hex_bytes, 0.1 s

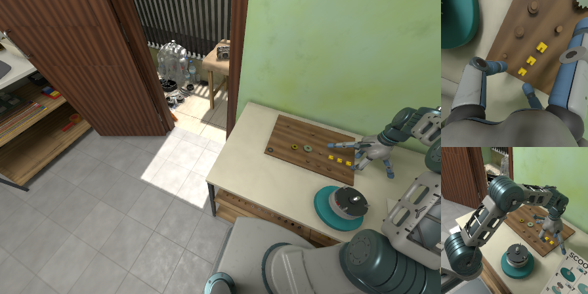R 604 658 367, -1 100 -1, 61 1 79, 52, tips 0 -32 158, 124 0 138, 0 38 158, -124 0 138. Base. Camera 1542, 0 83 56, 100 0 0

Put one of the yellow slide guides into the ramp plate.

7FC86B85A80880873AC928007D78008008008008007CC800800800800800800800
